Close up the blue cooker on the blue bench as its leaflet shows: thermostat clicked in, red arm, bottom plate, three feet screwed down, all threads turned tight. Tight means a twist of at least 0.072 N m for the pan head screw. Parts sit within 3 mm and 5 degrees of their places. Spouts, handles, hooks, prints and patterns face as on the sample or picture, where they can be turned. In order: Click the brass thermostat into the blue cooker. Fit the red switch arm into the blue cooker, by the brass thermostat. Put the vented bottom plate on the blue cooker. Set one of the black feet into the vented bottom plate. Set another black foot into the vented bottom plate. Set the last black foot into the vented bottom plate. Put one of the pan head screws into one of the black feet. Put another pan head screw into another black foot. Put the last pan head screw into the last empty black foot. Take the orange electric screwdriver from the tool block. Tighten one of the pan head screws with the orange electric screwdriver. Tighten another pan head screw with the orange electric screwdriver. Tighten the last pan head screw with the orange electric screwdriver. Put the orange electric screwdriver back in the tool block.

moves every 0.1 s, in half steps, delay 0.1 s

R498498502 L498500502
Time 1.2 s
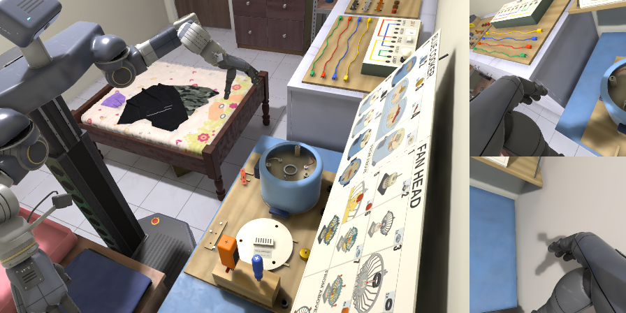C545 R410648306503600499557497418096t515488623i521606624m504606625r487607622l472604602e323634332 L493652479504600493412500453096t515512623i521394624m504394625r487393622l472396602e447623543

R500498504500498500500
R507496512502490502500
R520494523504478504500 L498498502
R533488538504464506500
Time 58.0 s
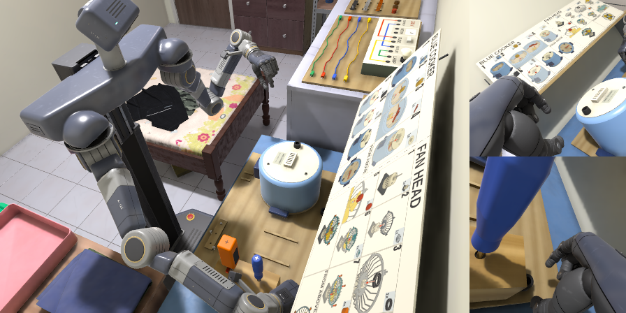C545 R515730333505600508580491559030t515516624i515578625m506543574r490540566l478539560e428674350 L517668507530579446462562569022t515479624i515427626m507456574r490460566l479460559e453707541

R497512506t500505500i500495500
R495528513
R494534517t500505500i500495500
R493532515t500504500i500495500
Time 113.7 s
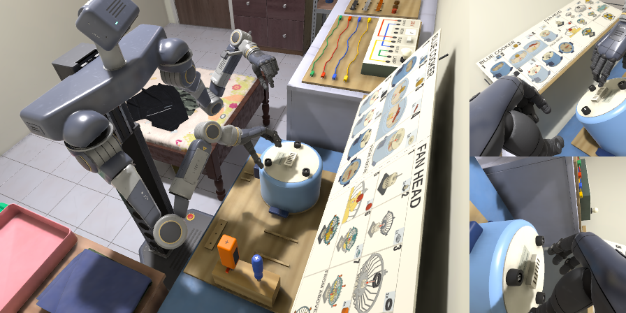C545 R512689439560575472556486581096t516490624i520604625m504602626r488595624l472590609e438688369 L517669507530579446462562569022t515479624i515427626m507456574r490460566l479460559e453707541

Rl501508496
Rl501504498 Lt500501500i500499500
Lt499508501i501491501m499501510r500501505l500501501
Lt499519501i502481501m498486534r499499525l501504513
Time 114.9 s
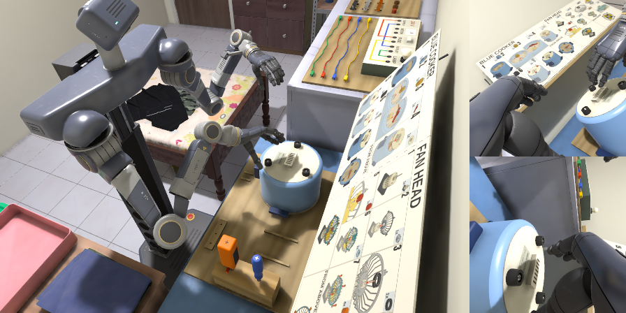C545 R512689439560575472556486581096t516488623i521601626m504607625r488606622l472604602e438688369 L517669507530579446462562569096t515512623i521394624m504394625r488394622l472398604e453707541

hold
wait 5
R492498481500504502500t499502501i501500500m500497500r500498500l500498501e495496488 L496512482498502500500t500493501i500504501m500503500r500503500l499503502
R486496459502510504500t499510501i500492500m500489500r500490500l500492504e484498480 L494528464498504500500t500491501i500509501m500505500r500505500l499504502
R477492434505512506500t500512501i500491500m500488500r500489500 L494546442498506498500t500492501m500505500l500503502
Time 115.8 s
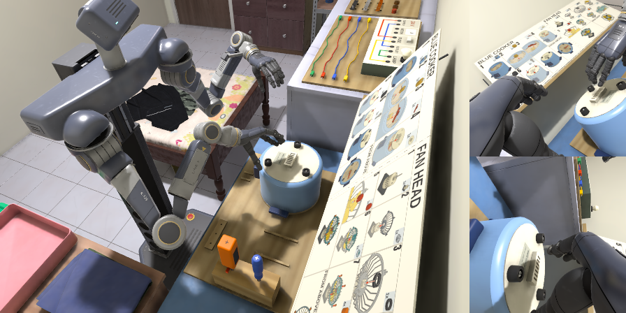C545 R510689433557576470560486579089t515493624i521595627m504599625r488599622l472599605e436688367 L517673502529578445463562569090t515505624i521402625m504397625r488397622l472402606e452709538

R470490417505514508500t500513501i500492499m500488500r500489500l500494503 L493558426496506496500m500505500r500504500
R465490407505518508500i500499499m500495500r500496500l500494503 L492566418494508497500m500505500r500504500
R462488405505520510500i500498499m500496500r500496500 L492568416494508497500m500504500r500505500
R461484407507526511500t500495499i500499500m500499500r500497500e457498468 L494570418494508497500
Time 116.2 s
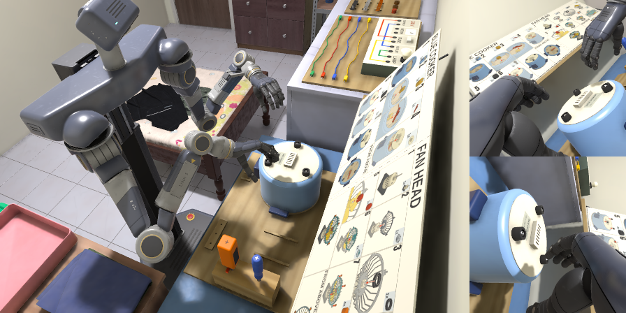C545 R502687413548581466571487569072t515504625i521590625m504591625r488592622l472592608e425690360 L515688484527575439469566568084t515503624i521403625m504403625r488402622l473404607e444717520

R459484408512534515500t500498500i500495500m500496500 L494570418494508497500
R459484408516544519500t500501499i500499500m500499500 L494568420494508497500
R461484407520552520500t500501499 L495562426496508496500
R463484407526558519500t500502499 L494548442496506498500
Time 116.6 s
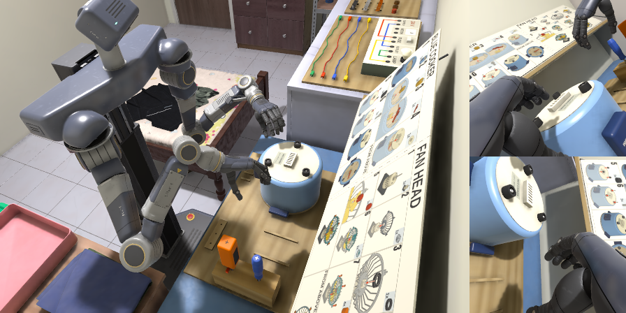C545 R493684392524591466592490539071t515503624i521589625m504589625r488590622l472591608e419690355 L515702467525572435475570567084t515503624i521403625m504403625r488403622l473404607e434719505

R462486405530564517500t500501500e486490485 L496532462498504500500
R462488405532566515500 L496516482
R464490403533566511500 L498504496
R466494405535562507500e468496485
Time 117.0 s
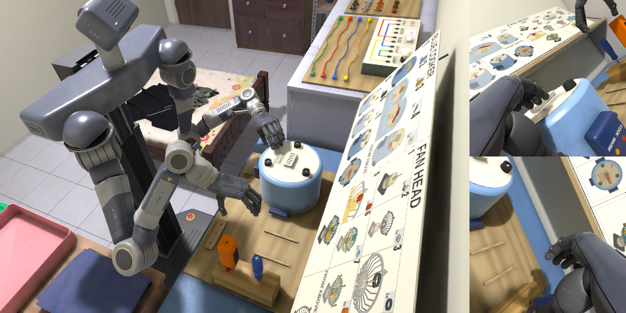C545 R484682372502599484599496489070t515504624i521589625m504589625r488590622l472591608e415689353 L514705463524571434475570567084t515503624i521403625m504403625r488403622l473404607e431719502

R469496413530558503500e453482471
R475496432522546500500e453476469
R481498454516530498500e462482478
R490498479508514499500e481492488 L498500502
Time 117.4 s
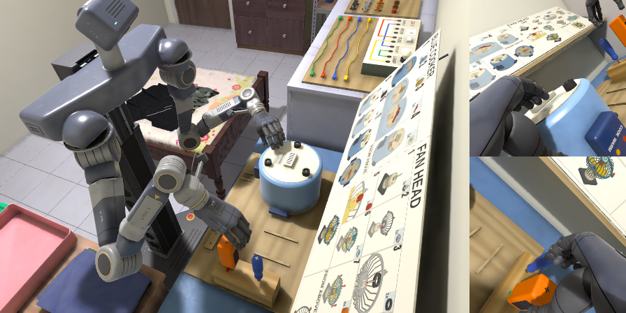C545 R479682359500600500592500461070t515504624i521589625m504589625r488590622l472591608e405686348 L514705463524571434475570567084t515503624i521403625m504403625r488403622l473404607e431719502

R498498496e496496496
Re500498498
hold
R498502502
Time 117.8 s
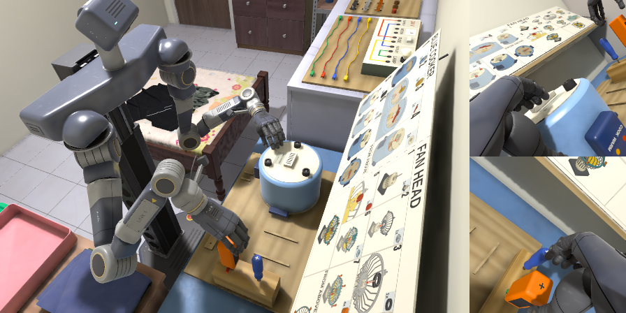C545 R479682359500600500591500459070t515504624i521589625m504589625r488590622l472591608e404685347 L514705463524571434475570567084t515503624i521403625m504403625r488403622l473404607e431719502

R498516504498502498500 L498508500498500498500
R499534506 L498516502
R498546504500502500500 L498516502
R498552502 L498514502
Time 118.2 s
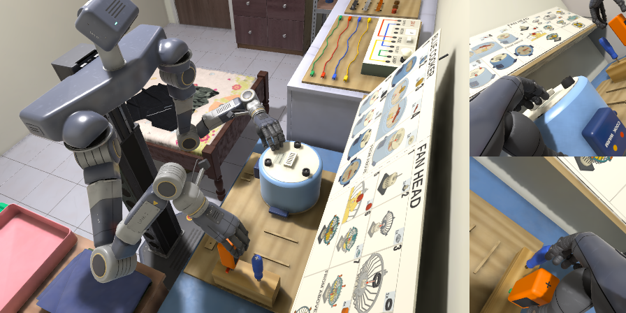C545 R479688359500600500591500458070t515504624i521589625m504589625r488590622l472591608e402690350 L514708463524570433476571566084t515503624i521403625m504403625r488403622l473404607e430719500

R498550502 L500514500
R498546502 L500510500
R498536502 L498508502
R498526502 L498510502
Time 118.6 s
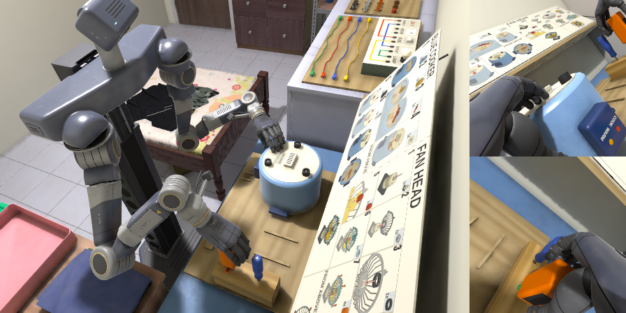C545 R479698360500600500591500458070t515504624i521589625m504589625r488590622l472591608e397697356 L514710463525570433476571566086t515503624i521402625m504402625r488403622l473404607e429718499

R500514502 Li500502501m500502500
Li500504501m500504500
Lm500505501
R498498500 Li500505501
Li500506501m500505501
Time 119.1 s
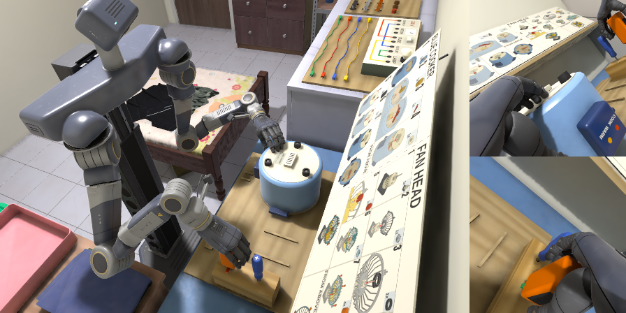C545 R479700360500600500591500458070t515504624i521589625m504589625r488590622l472591608e396698357 L514710463525570433476572565087t515503624i521401625m504401625r488403622l473404607e429718499

Lm500506501
Rt500504500i500495500m500496500r500496500l501495501 Lr499501500
Rt500512500i500487500m500488500r500488500l501487501 Li500506502m500507501
Ri500487500m500488500l500488500 Li500507501
Rt500511500i500488500m500488500r500488500l500490499 Li500507501m500507500
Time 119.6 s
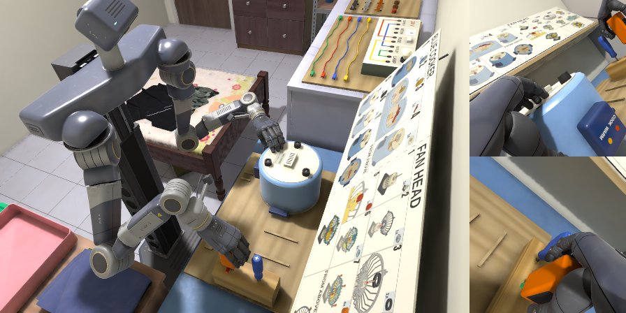C545 R479700359500600500591500458054t515511625i521580625m504581625r488582622l473581610e396698357 L514710463525569432476572565086t515503624i521402625m504402625r487403622l473404607e429718499

Rt500510500i500489500m500488500r500488500l500490500 Li500507501r501500500
Rt500510500i500495500m500495500r500494500l500495500 Lm500507500
Rt500499500i500499500m500499500r500494500l500495500 Li500507501
Rt501516496i500492498m500497498r500497499 Lm500507500
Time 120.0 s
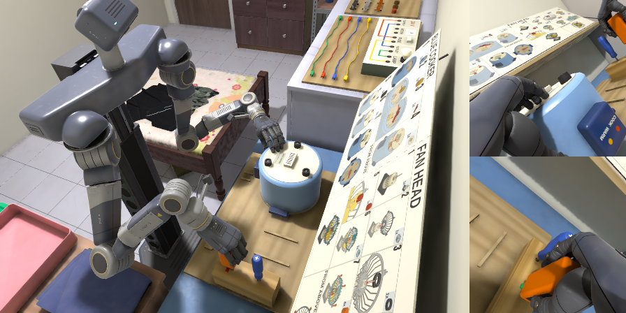C545 R479700359500600500591500458040t515518625i521572626m504572626r488571622l473571609e396698357 L514710463525569432476572565085t515503624i521403625m504402625r488403622l473404607e429718499

Rt503532490i500483495m500492497r500495499 Li500508501
Rt504543483i499477493m500489496r500494498 Lm500508500
Rt503541484
Rt503542483i499474492m501487496l500497500
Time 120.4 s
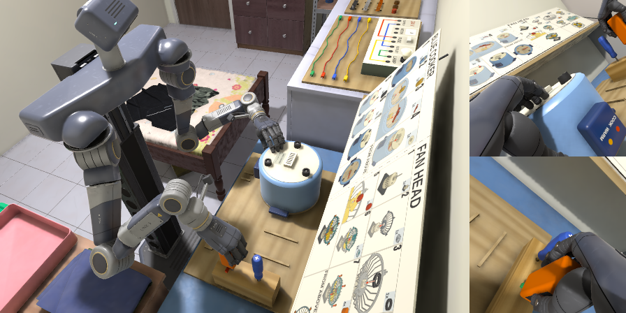C545 R479700359500600500591500458036t516521624i521571625m504571625r487570622l473569609e396698357 L514710463525569432476572565085t515503624i521403625m504403625r488403622l473404607e429718499

Rm501486496
Lm500508501
Rt502540485i500474492m500487496
Rt501538486i500476492 Li500508502
Rt500536487i500477493m501489496r501495499
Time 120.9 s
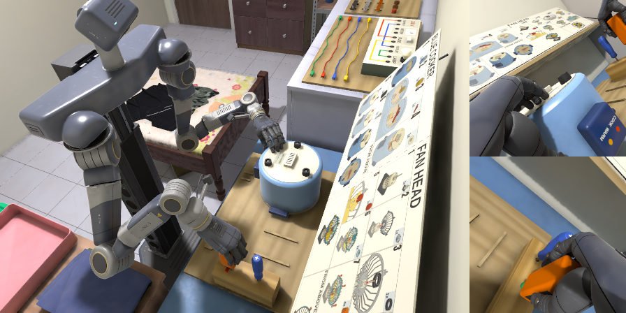C545 R479700359500600500591500458036t517521624i521571626m503571625r487570622l473566609e396698357 L514710463525569432476572565085t515503624i521403625m504403625r488403622l473404607e429718499

Rt500533489i499479494m501489497
Rt500532490i499480494m501490497 Li501508501
R500498504t500531490
R502500504
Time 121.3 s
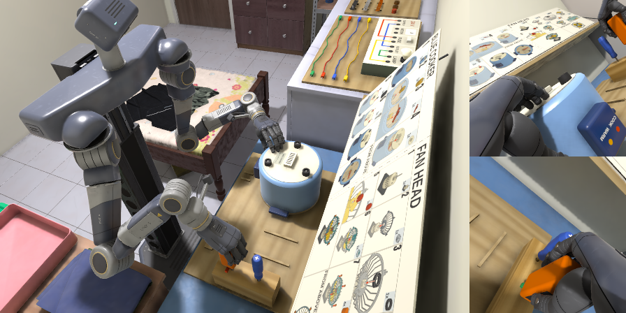C545 R479700359500600500591500458036t516520624i521571626m504571625r488570622l473566609e396698357 L514710463525569432476572565084t515503624i521403626m504403625r488403622l473404607e429718499

Rt499530491i500481495 Li500508501
Rt500532490i500480494
Rt500534489i500479494
hold
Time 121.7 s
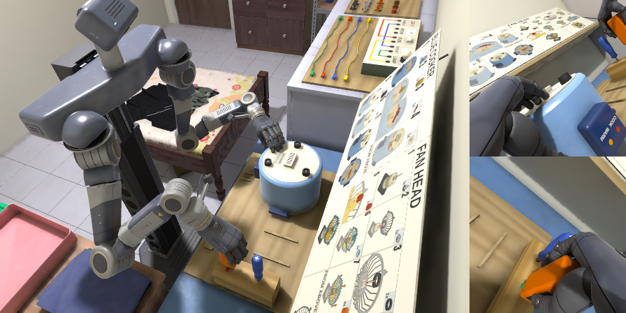C545 R479700360500600500591500458036t516520624i521571625m504571625r488570622l473566609e396698357 L514710463525569432476572565084t515503624i521403626m504403625r488403622l473404607e429718499

R500490502e501490490
R498474502 Li500509500m501508500
R498458502
R498450504
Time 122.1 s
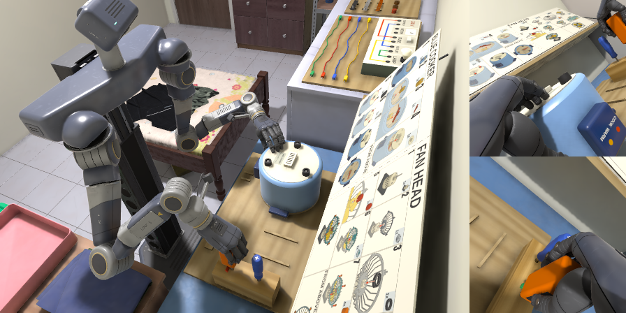C545 R479696359500600500591500458036t515520624i522571626m504571625r488570622l473566609e398695354 L514710463525569432476572565084t515503624i521404625m504404625r488403622l473404607e429718499

R500446504 Lm500508500
R500446502 Li500508501
R503450506
R507456511500496500500 Li500508502
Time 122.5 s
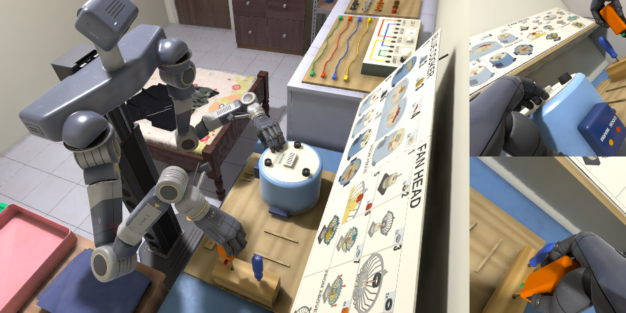C545 R480685360500600500591500458036t515520624i522571626m504571625r488570622l473566609e404688349 L514710463525569432476572565084t515503624i521404625m504404625r488403622l473404607e429718499

R523462526498488500500
R543464546498478500500e549464487
R559462562500472500500e564458494
R564458572500470500500e574454501
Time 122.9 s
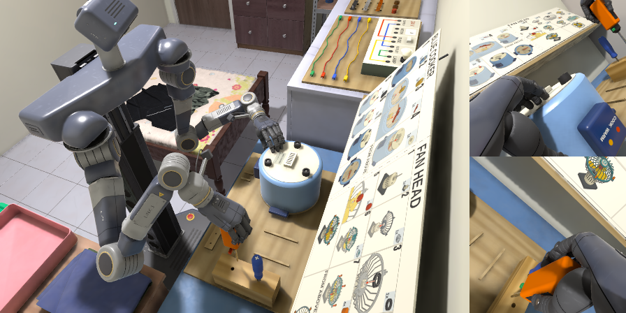C545 R486679367500600500595500469036t515520624i522571626m504571625r488571622l473566609e415680347 L514710463525569432476572565084t515503624i521404625m504404625r488403622l473404607e429718499

R562454578500472500500e577452508
R556452581500476500500e578452516
R551452583500478498500e575452523
R547454586500480498500e571454529 Li500508501
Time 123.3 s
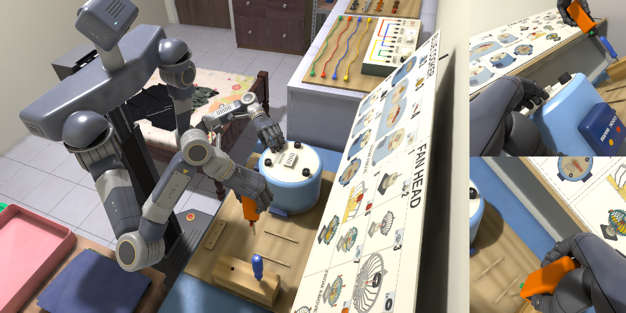C545 R500669383500600500599500489036t515520624i522571626m504571625r488571622l473566609e432669350 L514710463525569432476572565084t515503624i521404626m504404625r488403622l473404607e429719499

R541454590500482500500e568452533
R533458593500486500500
R526462598500488498500 Lm500507500
R520464600500490498500
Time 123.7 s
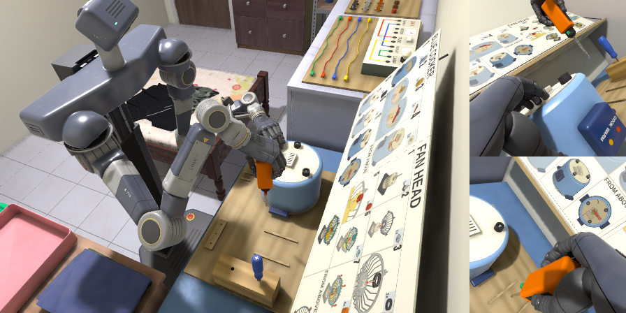C545 R509659406500600500600500503036t515520624i522571626m504571625r488571622l473566609e446659359 L514710463525569432476572565084t515503624i521404625m504404625r488403622l473404607e429718499

R514468603500492500500
R508474604500494500500
R502478602500496500500e542464560
R498482601e536466559
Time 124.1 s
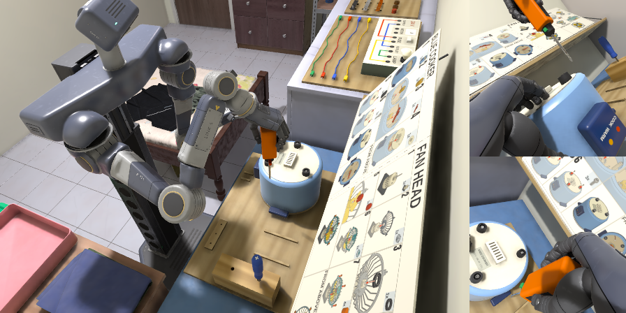C545 R512654428500600500600500507036t515520624i522571626m504571625r488571622l473566609e458651373 L514710463525569432476572565084t515503624i521403625m504403625r488403622l473404607e429718499

R494488585500498498500
R494494563
R495498535
R495498513
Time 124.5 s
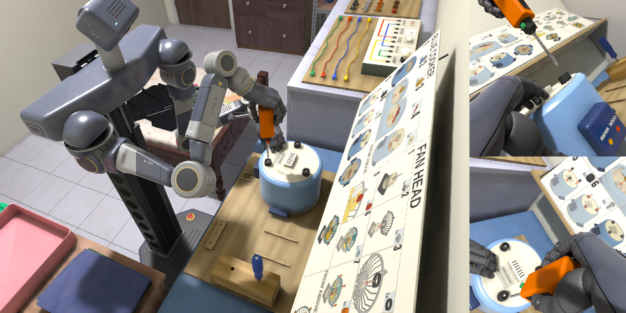C545 R511652442500600499600500508036t515520624i522571626m504571625r488571622l473566609e462648382 L514710463525569432476572565084t515503624i521403625m504403625r488403622l473404607e429719499

R496498502 Lm500508500
hold
hold
hold
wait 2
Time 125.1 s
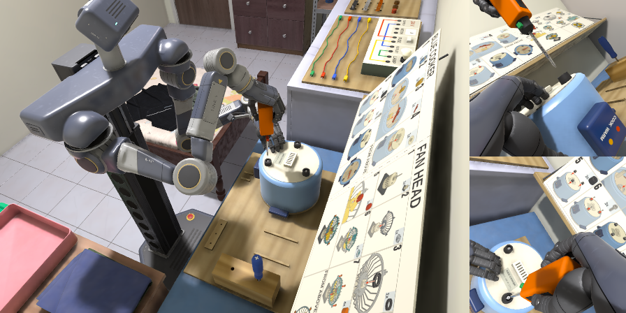C545 R511652443500600500600500508036t515520624i522571626m504571625r488571622l473566609e462648382 L514710463525569432476572565084t515503624i521403625m504403625r488403622l473404607e429719499

R496498498 Li500509501
Lm500508501
hold
hold
R500504502
